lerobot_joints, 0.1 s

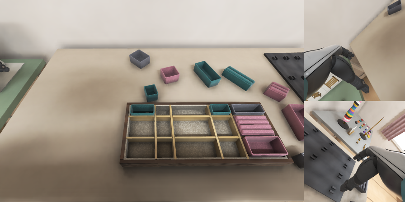R joints 144 100 -116 115 -129 111 -86, 383 -599 94, -1 -1 -100, 1 -100 1, 92, tips 15 -8 124, 21 97 127, 4 101 125. L joints 15 71 29 125 73 -91 24, 456 427 126, 0 0 -100, -100 0 0, 96, tips 15 12 123, 21 -106 124, 4 -106 125. Torso joints 171. Base. Head 0 54. Camera 203 0 393, 59 0 -81, 0 -100 0
{"right_j1.pos": 143.7, "right_j2.pos": 99.6, "right_j3.pos": -115.9, "right_j4.pos": 114.8, "right_j5.pos": -129.2, "right_j6.pos": 110.8, "right_j7.pos": -86.4, "right_grip.pos": 96, "right_thumb_x.pos": 15.2, "right_thumb_y.pos": -8.0, "right_thumb_z.pos": 124.0, "right_index_x.pos": 21.0, "right_index_y.pos": 97.0, "right_index_z.pos": 126.8, "right_middle_x.pos": 4.0, "right_middle_y.pos": 101.3, "right_middle_z.pos": 125.4, "left_j1.pos": 14.9, "left_j2.pos": 71.1, "left_j3.pos": 29.5, "left_j4.pos": 124.6, "left_j5.pos": 72.7, "left_j6.pos": -91.0, "left_j7.pos": 23.9, "left_grip.pos": 100, "left_thumb_x.pos": 15.2, "left_thumb_y.pos": 12.0, "left_thumb_z.pos": 123.1, "left_index_x.pos": 21.2, "left_index_y.pos": -105.7, "left_index_z.pos": 124.2, "left_middle_x.pos": 4.1, "left_middle_y.pos": -106.2, "left_middle_z.pos": 125.3, "t1.pos": 171.4, "forward.pos": 0.0, "left.pos": 0.0, "turn_left.pos": 0.0, "pan.pos": 0.0, "tilt.pos": 53.9}

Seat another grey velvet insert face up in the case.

{"right_j1.pos": 137.2, "right_j2.pos": 108.7, "right_j3.pos": -106.7, "right_j4.pos": 117.5, "right_j5.pos": -132.2, "right_j6.pos": 110.3, "right_j7.pos": -92.8, "right_grip.pos": 96, "right_thumb_x.pos": 15.3, "right_thumb_y.pos": -7.5, "right_thumb_z.pos": 123.9, "right_index_x.pos": 21.3, "right_index_y.pos": 100.9, "right_index_z.pos": 125.6, "right_middle_x.pos": 4.0, "right_middle_y.pos": 101.5, "right_middle_z.pos": 125.4, "left_j1.pos": 14.5, "left_j2.pos": 70.9, "left_j3.pos": 29.0, "left_j4.pos": 124.6, "left_j5.pos": 72.2, "left_j6.pos": -90.7, "left_j7.pos": 23.8, "left_grip.pos": 100, "left_thumb_x.pos": 15.1, "left_thumb_y.pos": 12.0, "left_thumb_z.pos": 123.1, "left_index_x.pos": 21.2, "left_index_y.pos": -105.7, "left_index_z.pos": 124.2, "left_middle_x.pos": 4.1, "left_middle_y.pos": -106.2, "left_middle_z.pos": 125.3, "t1.pos": 174.4, "forward.pos": 0.0, "left.pos": -0.2, "turn_left.pos": 0.0, "pan.pos": 0.0, "tilt.pos": 53.9}
